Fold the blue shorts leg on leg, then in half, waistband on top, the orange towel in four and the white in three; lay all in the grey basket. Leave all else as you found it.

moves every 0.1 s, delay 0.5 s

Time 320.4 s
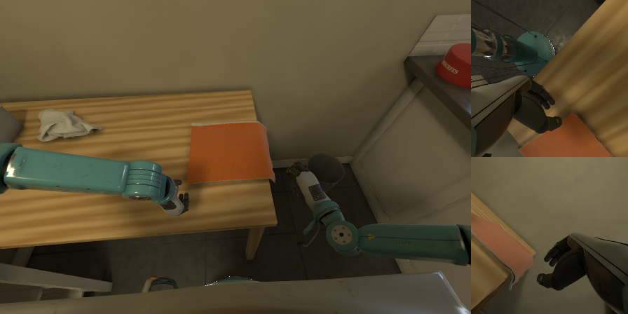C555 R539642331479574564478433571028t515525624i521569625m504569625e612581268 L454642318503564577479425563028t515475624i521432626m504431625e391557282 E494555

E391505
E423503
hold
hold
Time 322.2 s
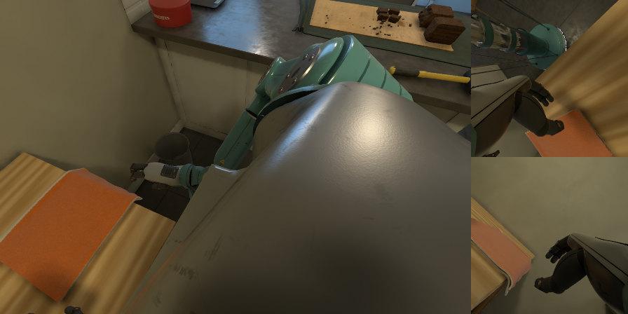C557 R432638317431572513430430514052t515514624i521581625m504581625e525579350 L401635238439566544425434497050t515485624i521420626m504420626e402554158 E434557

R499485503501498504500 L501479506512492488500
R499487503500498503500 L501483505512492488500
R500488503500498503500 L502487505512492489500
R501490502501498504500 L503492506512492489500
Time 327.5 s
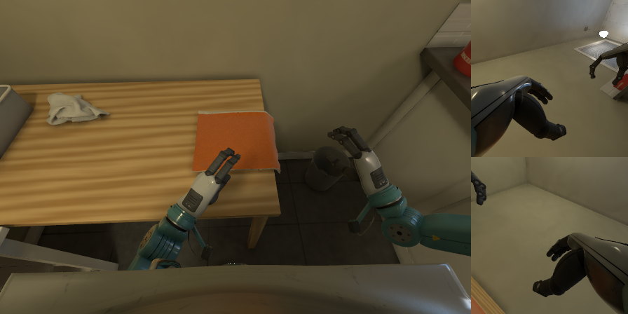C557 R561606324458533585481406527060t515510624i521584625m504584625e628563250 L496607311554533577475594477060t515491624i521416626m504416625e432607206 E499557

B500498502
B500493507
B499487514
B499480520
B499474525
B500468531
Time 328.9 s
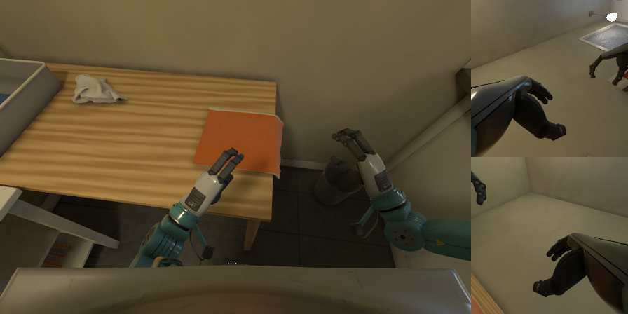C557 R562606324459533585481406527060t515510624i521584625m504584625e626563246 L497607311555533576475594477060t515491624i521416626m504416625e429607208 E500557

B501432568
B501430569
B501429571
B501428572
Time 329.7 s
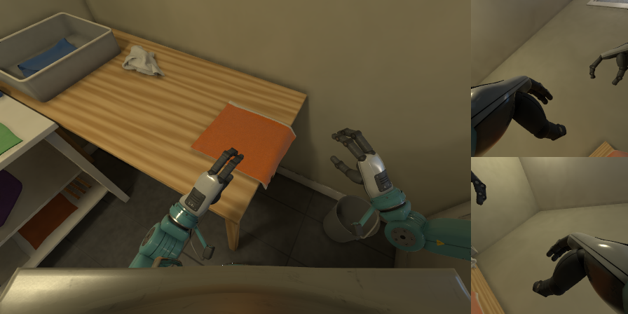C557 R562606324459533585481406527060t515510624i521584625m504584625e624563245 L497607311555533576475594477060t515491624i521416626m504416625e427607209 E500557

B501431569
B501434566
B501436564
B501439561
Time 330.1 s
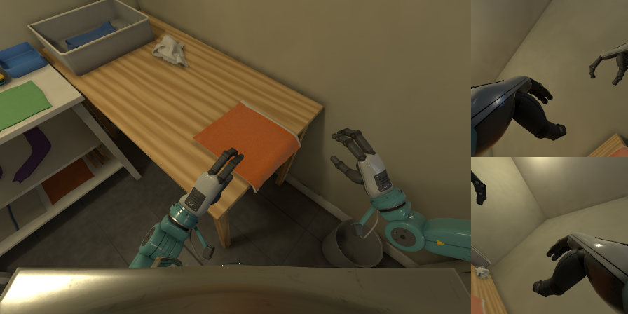C557 R562606324459533585481406527060t515510624i521584625m504584625e624563245 L497607311555533576474594477060t515491624i521416626m504416625e427607209 E500557

B500443557
B500447553
B500451549
B500456545
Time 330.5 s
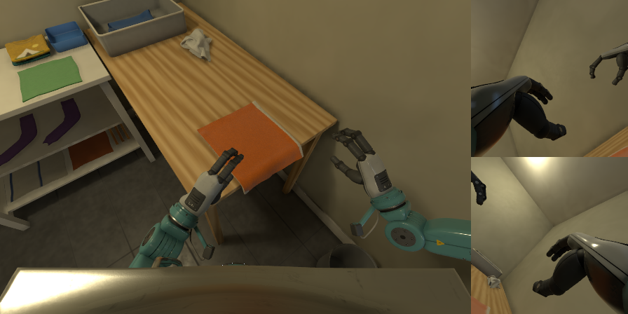C557 R562606324459533585481406527060t515510624i521584625m504584625e625563245 L497607311555533576474594477060t515491624i521416626m504416625e427607209 E500557

B499461540
B499466534
B499471528
B499477523
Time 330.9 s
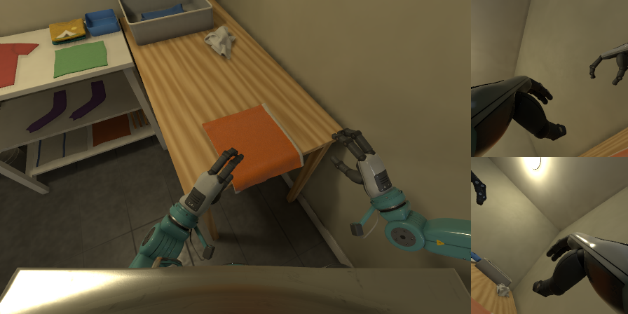C557 R562606324459533585481406527060t515510624i521584625m504584625e625563246 L497607311555533576474594477060t515491624i521416626m504416625e428607208 E500557

B500483517
B500489511
hold
hold
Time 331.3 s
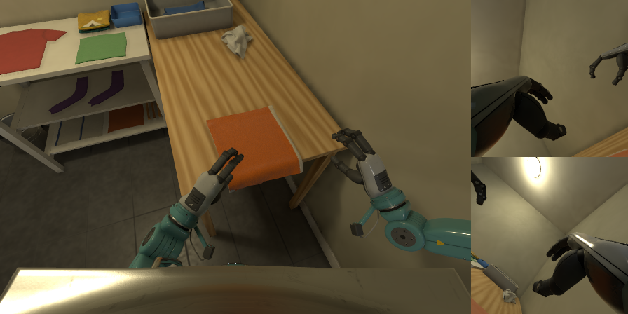C557 R562606324459533585481406527060t515510624i521584625m504584625e626563247 L497607311555533576474594477060t515491624i521416626m504416625e430607208 E500557

hold
hold
hold
hold
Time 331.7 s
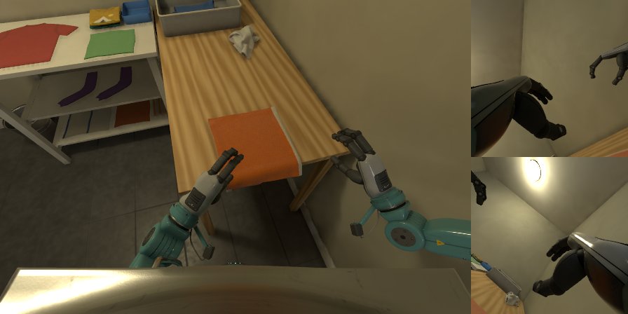C557 R562606323459533585481406527060t515510624i521584625m504584625e627563248 L497607311555534576474594477060t515491624i521416626m504416625e431607207 E500557

hold
hold
B501508498
B502521494
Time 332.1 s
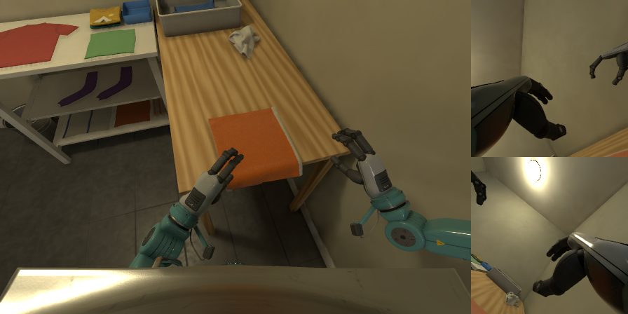C557 R562606324459533585481406527060t515510624i521584625m504584625e628563248 L497607311555533576475594477060t515491624i521416626m504416625e431607207 E500557

B502533491
B502535491
B502525494
hold
hold
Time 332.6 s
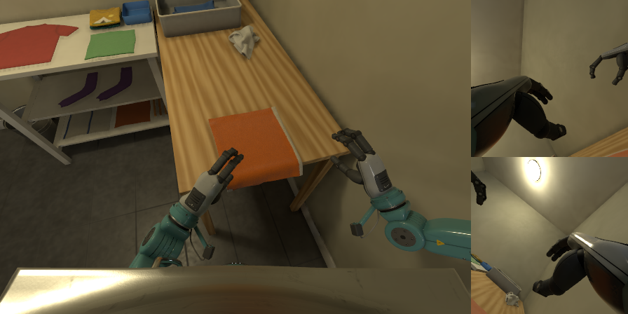C557 R561606324459533585481406527060t515510624i521584625m504584625e627563249 L497607311555534577474594477060t515491624i521416626m504416625e431607207 E500557

hold
hold
hold
hold
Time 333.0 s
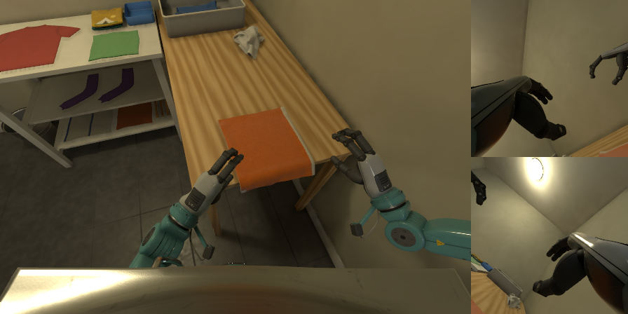C557 R562606324459533585481406527060t515510624i521584625m504584625e630563248 L498607311555533576475594477060t515491624i521416626m504416625e433607207 E500557

hold
hold
hold
R500501500 L500501500
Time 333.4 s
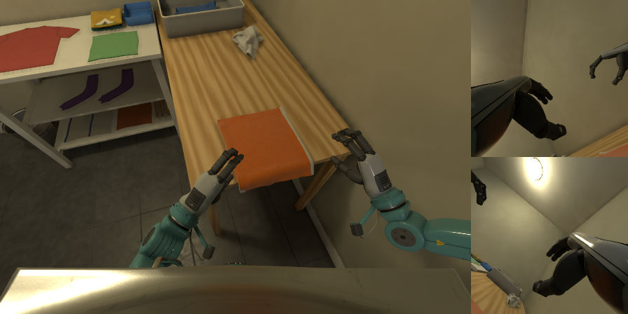C557 R562606323459533585481406527060t515510624i521584625m504584625e628563248 L497607311555533576475594477060t515491624i521416626m504416625e432607207 E500557

R500505500e500506498 L500505500e500504500
R500511500e500513496 L500511500e500510500
R500518500e501520496 L500517500e500516500
R500523501e500523497 L500522501e501519500
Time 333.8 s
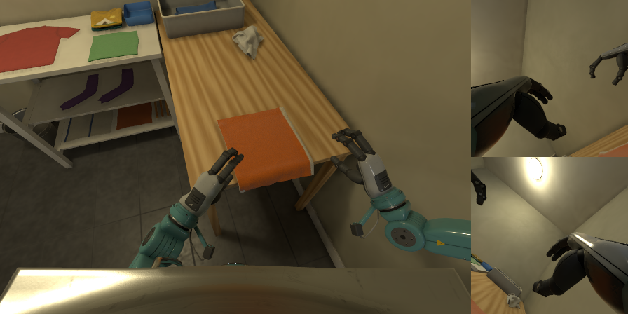C557 R562606324459533585481406527060t515510624i521584625m504584625e628563248 L497607311555533576475594477060t515491624i521416626m504416625e432607207 E500557

R500527500e499526499 L500527501e503520500
R500524500500500500500e500524500 L500525500e502520500
R500523500e501523500 L500523500e501520500
R500522500e501522500 L500522500499500500500e500520500
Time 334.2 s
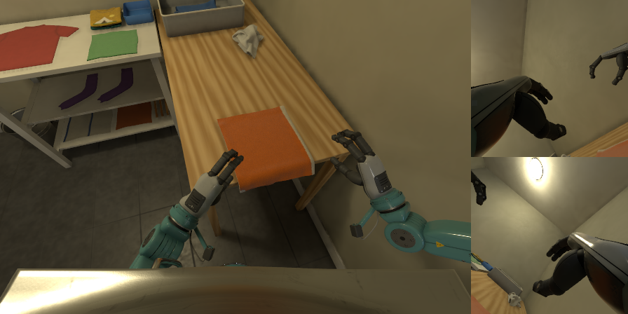C557 R562606323459533585481406527060t515510624i521584625m504584625e628563247 L497608310555534576475594477060t515491624i521416626m504416625e432606206 E500557

R500522500e501522500 L500522500e500520500
R500521500e501521500 L500521500e500520500
R500521500e501521501 L500521500e500519501
R500521500e501521501 L500521500e500519501
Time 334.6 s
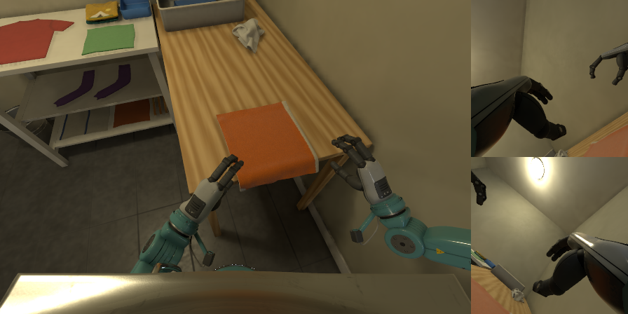C557 R562608320459533585481406528060t515510624i521584625m504584625e627564244 L497609307555533576475594477060t515491624i521416626m504416625e432605203 E500557

R500521500e501521501 L500521500e500519501
R500522501e501521502 L500522500e501519500
R500522500e501521502 L500522500e501519500
R500521500e501521502 L500521500e501519500
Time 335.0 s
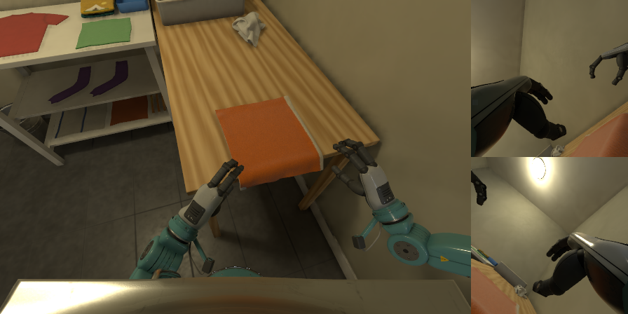C557 R562608317459533585481406528060t515510624i521584625m504584625e628564241 L497609304555534576475594476060t515491624i521416626m504416625e433604200 E500557

R500521500e501520501 L500521500e500519501
R500519500e501519501 L500519500e500518501
R500515500e502516501 L500515500501500500500e498517500
R500509500e503511501 L500509500e498513500
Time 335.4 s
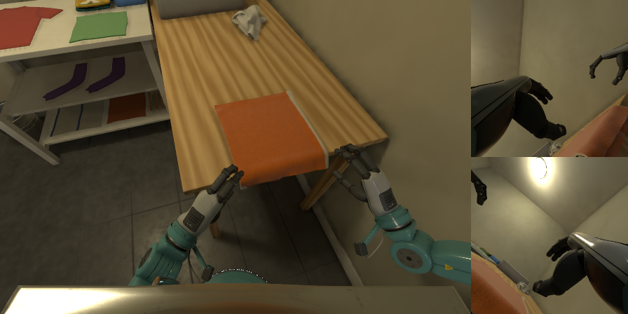C557 R562608313459533585481406528060t515510624i521584625m504584625e628564238 L497609301555534576475594476060t515491624i521416626m504416625e433603197 E500557

Re501506499
R500500499 L500500499
hold
hold
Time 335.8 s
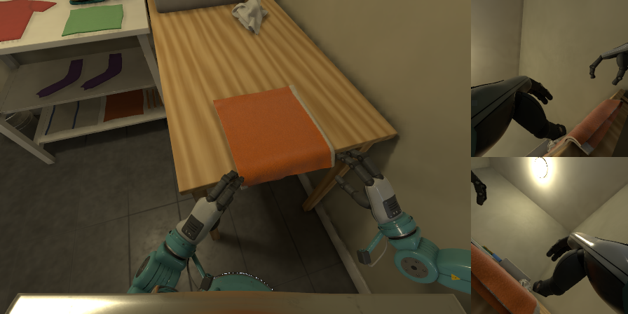C557 R562607309459533585481406528060t515510624i521584625m504584625e629563234 L497608297555534576475594476060t515491624i521416626m504416625e433601193 E500557

hold
R501506503499503500500t500497500i500502500m500502500 L501505502499501500500t500502500i500497500m500497500
R503512505498505501500t500495500i500505500m500505500 L502510503498501500500t500505500i500495500m500495500
R504516507498506501500t500495500 L503514505497501500500i500495500
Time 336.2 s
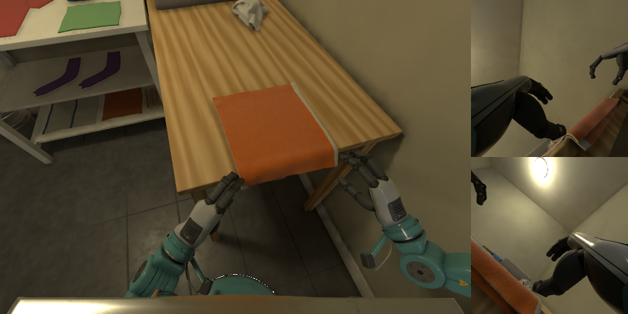C557 R562605308459533585481406527060t515510624i521584625m504584625e629563233 L497606295555533576475594477060t515491624i521416626m504416625e432601192 E500557

R505518508497506500500 L504516506497501500500
R505519510497506500500 L505517507497501500500
R505520511497506501500 L506517507497502500500
R504518512498507501500 L506516508497502500500
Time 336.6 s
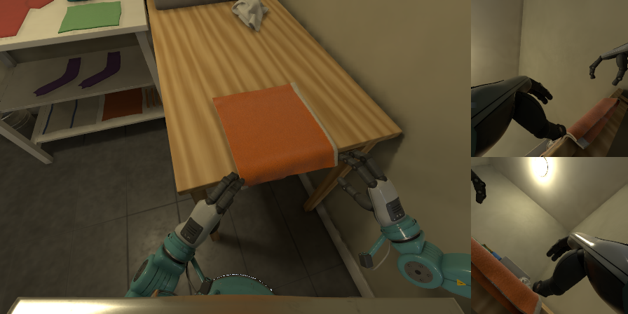C557 R562607309461534586482406529062t515508624i521585625m504585625e629563233 L497608296556534576474594476062t515492624i521415626m504415625e432602192 E500557

R503516512497507500500 L506514508497501500500
R502513511497506500500 L506511508497501500500e500505512
R501510511497505500500 L506509509497501500500e498505513
R499507512498504500500 L506506510
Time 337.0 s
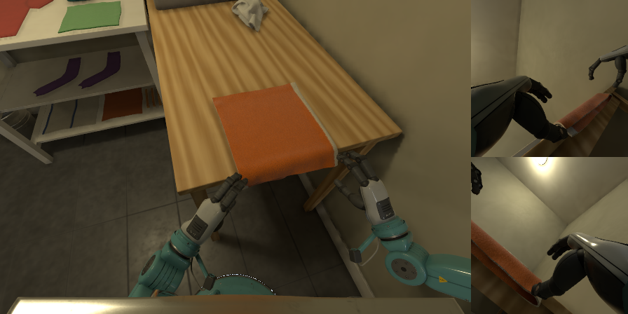C557 R564614312468537587485407534069t515505624i521589625m504589625e626569233 L499614298557537573474593473069t515496624i521411626m504411625e434603195 E500557

R498504512 L506505511
R498502513 L507503512
R497502514 L507503513
R497502515 L508502514
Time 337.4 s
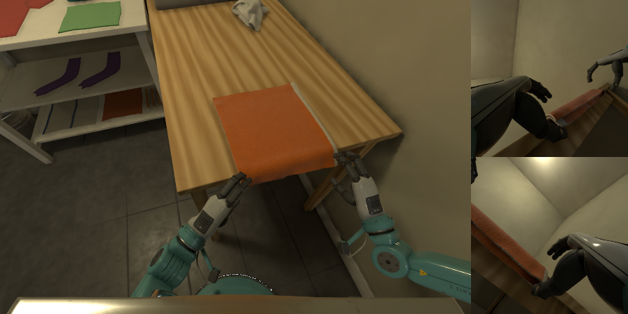C557 R566621317476540589489408538069t515505624i521589625m504589625e623576233 L502620301558540571474592470070t515496624i521411626m504411625e435606200 E500557

R497502515 L508502514
R497501514 L507502513
R497501512 L506501513
R497501510 L505501511
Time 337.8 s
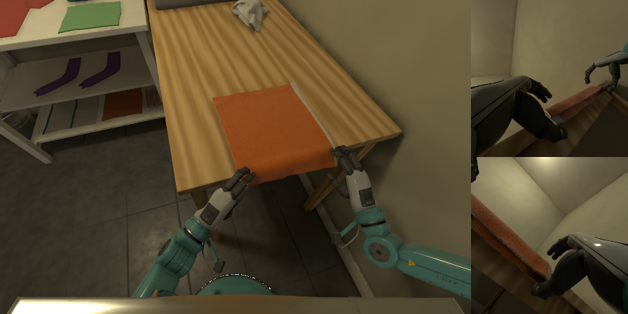C557 R565622323478541589490409540069t515505624i521589625m504589625e621579235 L505622306559541570474591469070t515496624i521411626m504411625e436608205 E500557

R498501508 L504501508
hold
R500500502 L501500501
L500500500
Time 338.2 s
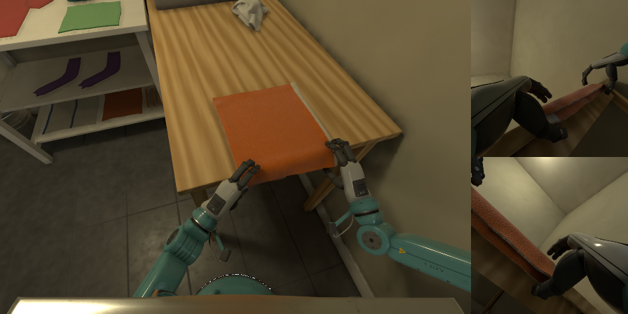C557 R564623329478541589490409540069t515505624i521589625m504589625e618582238 L508623312559541570474591469070t515496624i521411626m504411625e440609211 E500557

R500500500
hold
Rt500504500i500496500m500497500 Lt500496500i500502500m500503500
R500499499t500509500i500490500m500491500 Lt500490500i500508500m500508500
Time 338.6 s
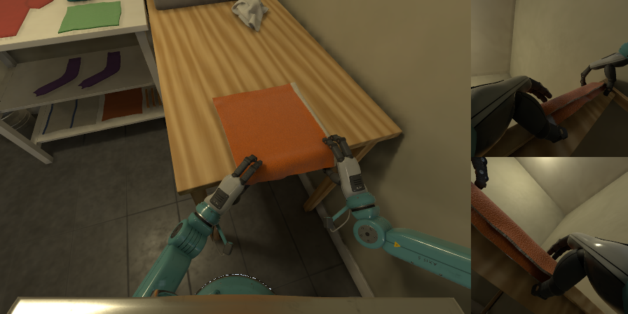C557 R563623332478541589490409540069t515505624i521589625m504589625e617583240 L509623315559541570474591469070t515496624i521411626m504411625e441610214 E500557

Rt500513500i500487500m500488500 L499500499t500487500i500511500m500512500
R500498498t500512500i500487500m500488500 L499499498t500488500i500511500m500512500
R501496497t500511500i500488500m500489500 L499497497t500489500i500512500m500512500
R501495497t500509500i500491500m500489500 L500495497t500491500i500512500m500511500
R501494497t500508500i500496500m500496500 L500494497t500492500i500506500m500506500
R501494496t500503500i500497500m500496500 L500494496t500498500i500505500m500504500
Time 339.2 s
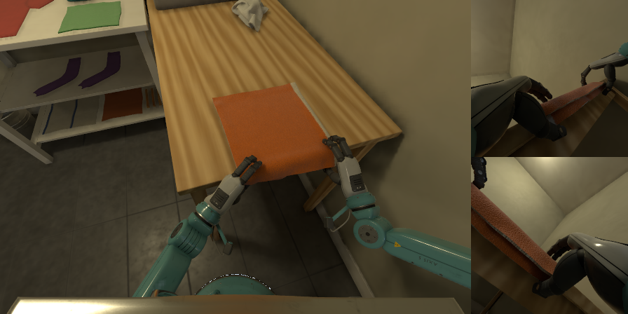C557 R563623331478541589490409540058t515510624i521583625m504584625e617583239 L509623315559541570474591469059t515490624i521415626m504416625e441610214 E500557

R501494495t500499500i500501500m501500500 L500494496t500497500e493500498
R501494495t501508498i500493499m500496499 L500494496t501492498i500508498m500505498e493500499
R502493496t502519495i500487497m500493498 L499494496t501483495i499513496m500508497e495500498
R501494497t502524493i499484496m500491498 L500494496t500501500i500499500m499500500e497499497
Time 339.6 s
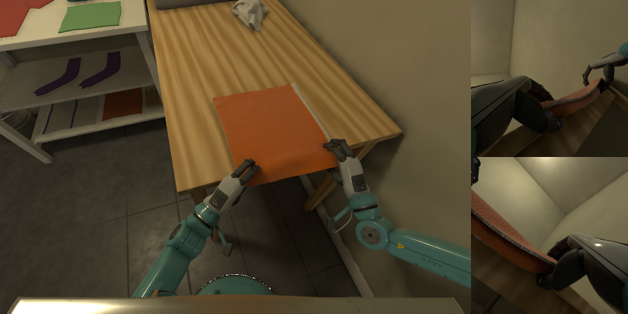C557 R563621330478541589490409540032t515523624i521570625m504570625e618582239 L509621314559541570474591469033t515477624i521430626m504430626e440610213 E500557

R501495497t501515495i499490497 L500494497m500497501e497500498
R501495498t500505499i500496499m500497500 L499495498t499509503e498500499
R501496499t499500500i500498500m500499501 L499496499e498500500
R500496500t499498501i500499501m500500501 L499496501e498500501
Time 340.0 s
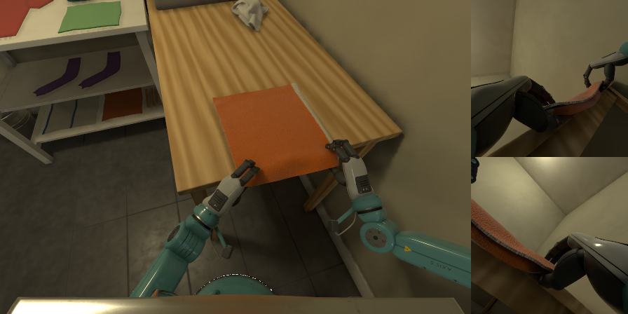C557 R564619328478541589490409540024t516527624i521566625m504568625e620580238 L509619312559541570474591469021t516471624i521436625m504434625e438610212 E500557

R499497500t499497501 L499497501e498500502
R499498501t499497501i500500501 L499498501e499500502
L500499501e499500501
R500499501t500498501 L500499501e500501501
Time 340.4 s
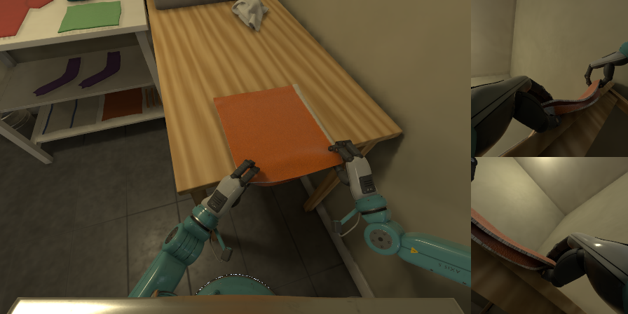C557 R565616327478541589490409540008t516538622i521559624m504561624e621578237 L509616311559541570474591469025t515473624i521433625m504433625e437609211 E500557

Rt500498501
Ri500501500m500500501
hold
hold
